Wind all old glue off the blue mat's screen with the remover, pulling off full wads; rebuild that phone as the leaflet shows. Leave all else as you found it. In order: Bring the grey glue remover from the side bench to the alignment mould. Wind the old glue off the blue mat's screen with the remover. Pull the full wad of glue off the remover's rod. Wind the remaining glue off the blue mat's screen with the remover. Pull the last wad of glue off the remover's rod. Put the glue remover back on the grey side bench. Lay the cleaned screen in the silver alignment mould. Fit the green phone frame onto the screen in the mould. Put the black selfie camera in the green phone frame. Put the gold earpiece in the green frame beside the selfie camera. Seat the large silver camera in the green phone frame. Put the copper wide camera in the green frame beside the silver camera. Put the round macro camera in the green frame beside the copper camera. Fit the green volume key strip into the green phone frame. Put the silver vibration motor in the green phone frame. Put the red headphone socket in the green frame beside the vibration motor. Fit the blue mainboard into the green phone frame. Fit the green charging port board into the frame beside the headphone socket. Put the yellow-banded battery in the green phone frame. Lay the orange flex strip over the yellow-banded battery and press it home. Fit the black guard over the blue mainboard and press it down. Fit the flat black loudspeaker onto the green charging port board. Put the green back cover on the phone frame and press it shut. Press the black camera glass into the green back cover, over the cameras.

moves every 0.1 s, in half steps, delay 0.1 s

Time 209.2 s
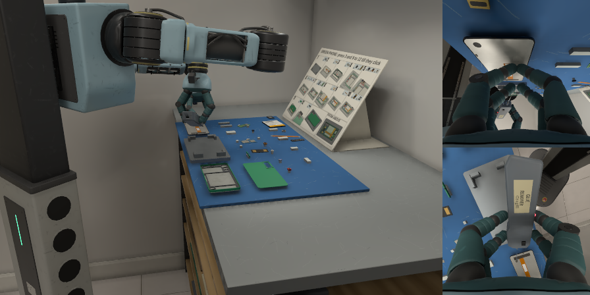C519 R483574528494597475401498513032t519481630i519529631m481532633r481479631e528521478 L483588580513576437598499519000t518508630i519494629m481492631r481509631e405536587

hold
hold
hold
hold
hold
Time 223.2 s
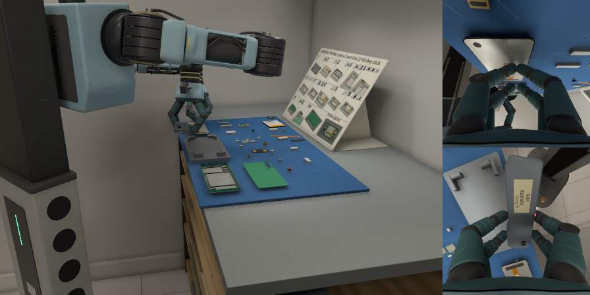C519 R477581526494597475401498513032t519481630i519529631m481532633r481479631e527524480 L483588580513576437598499519000t518508630i519494629m481492631r481509631e405536587

hold
R500500500
hold
R502500499
R502498499
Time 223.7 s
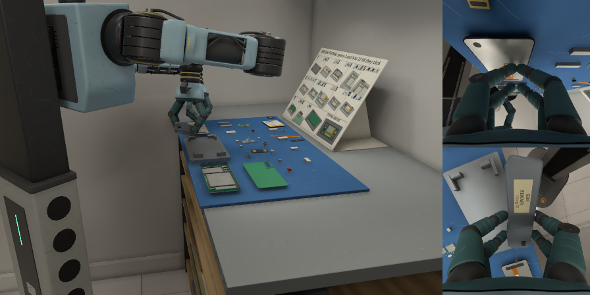C519 R477581526494597475401498513032t519481630i519529631m481532633r481479631e527524480 L483588580513576437598499519000t518508630i519494629m481492631r481509631e405536587

hold
R501494502
R501488502
R511478504
R520470506
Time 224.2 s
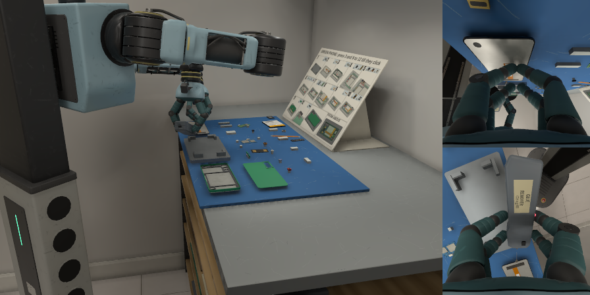C519 R478580526494597475401498513032t519481630i519529631m481532633r481479631e527524480 L483588580513576437598499519000t518508630i519494629m481492631r481509631e405536587

R528466507
R527468505
R520478504
hold
hold
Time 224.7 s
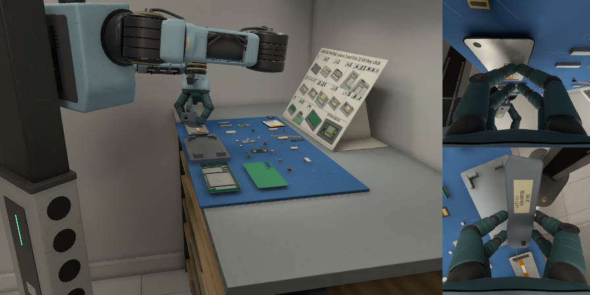C519 R482574528494597475401498513032t519481630i519529631m481532633r481479631e528521478 L483588580513576437598499519000t518508630i519494629m481492631r481509631e405536587

hold
R499498498
hold
hold
hold
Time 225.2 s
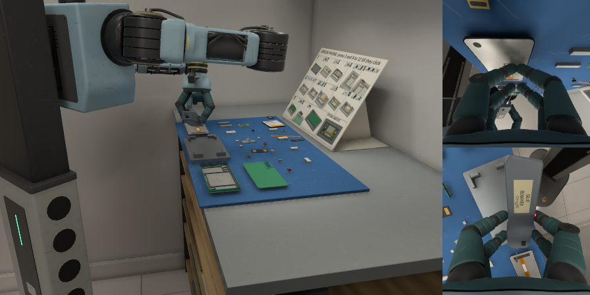C519 R483574528494597475401498513032t519481630i519529631m481532633r481479631e529521478 L483588580513576437598499519000t518508630i519494629m481492631r481509631e405536587

hold
hold
hold
hold
hold
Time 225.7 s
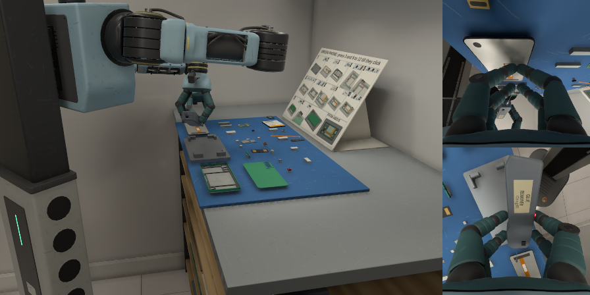C519 R483574528494597475401498513032t519481630i519529631m481532633r481479631e529521478 L483588580513576437598499519000t518508630i519494629m481492631r481509631e405536587

hold
hold
hold
hold
hold
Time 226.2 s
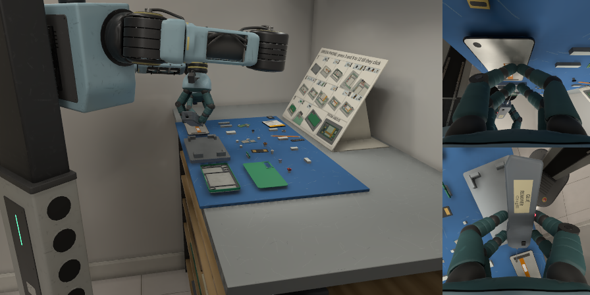C519 R483574528494597475401498513032t519481630i519529631m481532633r481479631e529521478 L483588580513576437598499519000t518508630i519494629m481492631r481509631e405536587

hold
hold
hold
hold
hold
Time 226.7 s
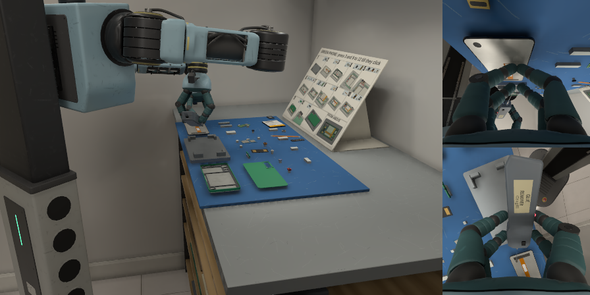C519 R483574528494597475401498513032t519481630i519529631m481532633r481479631e529521478 L483588580513576437598499519000t518508630i519494629m481492631r481509631e405536587

hold
hold
hold
hold
hold
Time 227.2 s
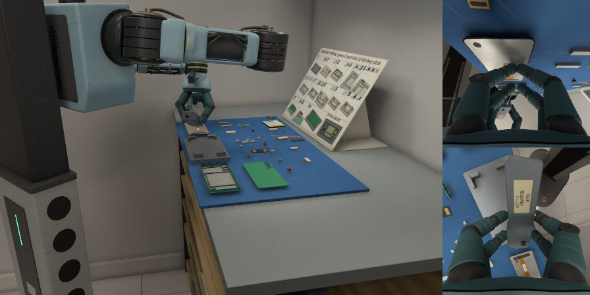C519 R483574528494597475401498513032t519481630i519529631m481532633r481479631e529521478 L483588580513576437598499519000t518508630i519494629m481492631r481509631e405536587

hold
hold
hold
hold
hold
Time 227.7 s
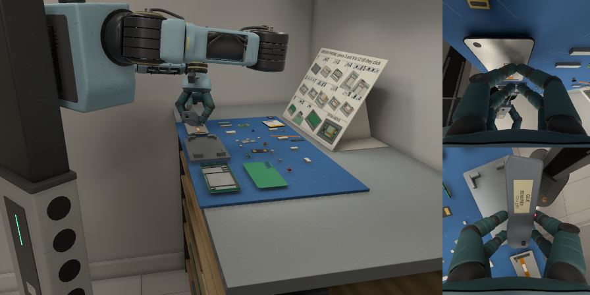C519 R483574528494597475401498513032t519481630i519529631m481532633r481479631e529521478 L483588580513576437598499519000t518508630i519494629m481492631r481509631e405536587

hold
hold
hold
hold
hold
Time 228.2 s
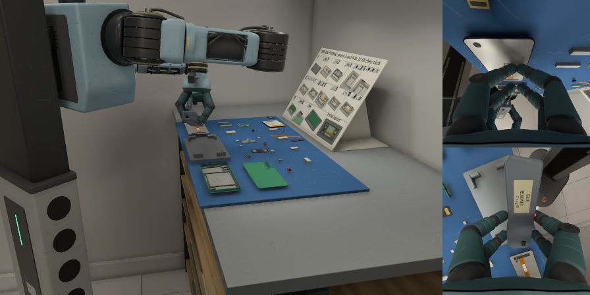C519 R483574528494597475401498513032t519481630i519529631m481532633r481479631e529521478 L483588580513576437598499519000t518508630i519494629m481492631r481509631e405536587

hold
hold
hold
hold
hold
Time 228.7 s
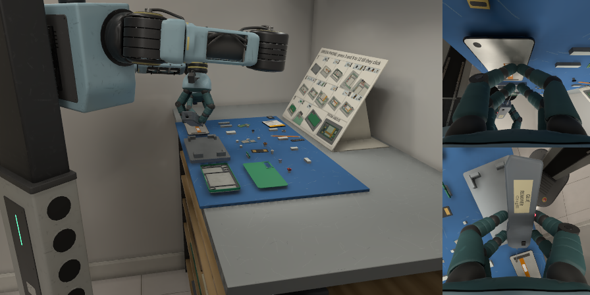C519 R483574528494597475401498513032t519481630i519529631m481532633r481479631e529521478 L483588580513576437598499519000t518508630i519494629m481492631r481509631e405536587

hold
hold
hold
hold
hold
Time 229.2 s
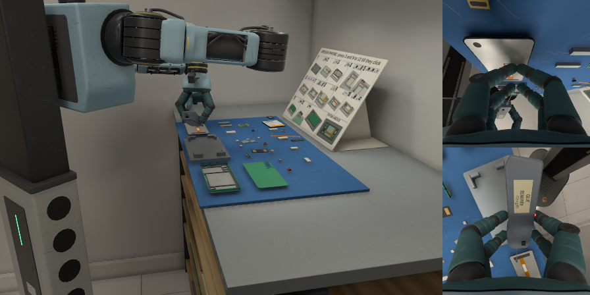C519 R483574528494597475401498513032t519481630i519529631m481532633r481479631e529521478 L483588580513576437598499519000t518508630i519494629m481492631r481509631e405536587

hold
hold
hold
hold
hold
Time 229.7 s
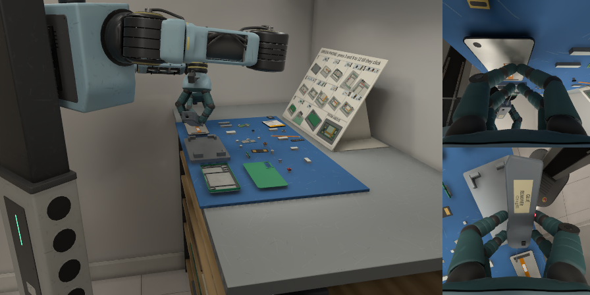C519 R483574528494597475401498513032t519481630i519529631m481532633r481479631e529521478 L483588580513576437598499519000t518508630i519494629m481492631r481509631e405536587

hold
hold
hold
hold
hold
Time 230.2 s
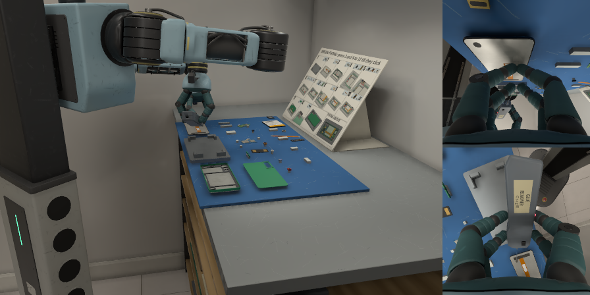C519 R483574528494597475401498513032t519481630i519529631m481532633r481479631e529521478 L483588580513576437598499519000t518508630i519494629m481492631r481509631e405536587

hold
hold
Rm500507500r500495500
Rm500513500r500492500
Rm500513500r500492500
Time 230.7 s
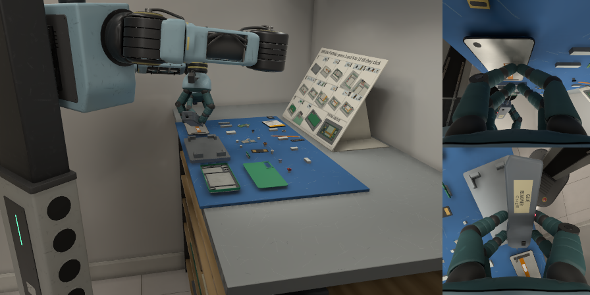C519 R483574528494597475401498513032t519481630i519529631m481533633r481478631e529521478 L483588580513576437598499519000t518508630i519494629m481492631r481509631e405536587

Rm500510499r500495500
Rm500501500r500501500
Rm500497500
Rm500495500r500503500
hold
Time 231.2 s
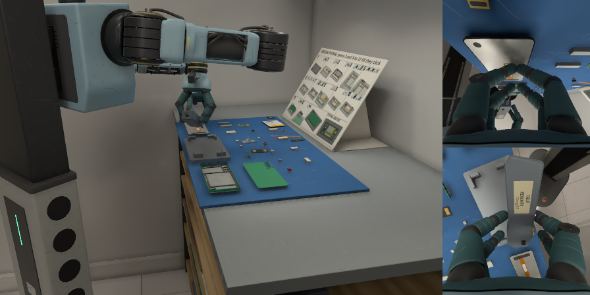C519 R483574528494597475401498513032t519481630i519529631m481544633r481472631e529521478 L483588580513576437598499519000t518508630i519494629m481492631r481509631e405536587

hold
hold
R502504499506496499500 L497494495505500502500t501502501
R504510498513492500500 L498484490512500503500t501503501i500495502m500498500r500502500
R507518497522484501500 L494482483524500504500t501506501i500492501m500494500r500505500
R510524493529480500500 L492486477534500506500t500507500i500492500m500492500r500507500
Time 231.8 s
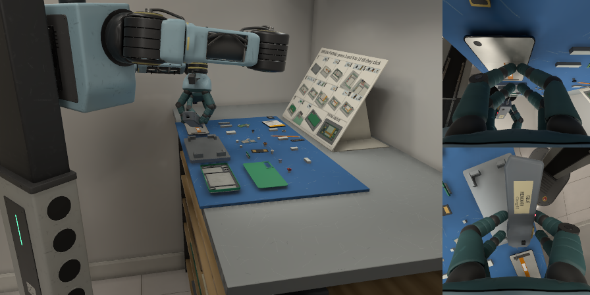C519 R483575528495597478401497511032t519481630i519529631m481541632r481474631e529521477 L483588579513578439598500519001t519509631i519492630m481491631r481510631e404536588

R512528492533476500500 L490494474542502509500t500506500i500494500
R514530493536474501500 L491500471545502510500
R516534492536472501500 L492504473547502511500
R516536492536472501500 L491506471547500511500
R512540492533476500500 L492506473546500509500
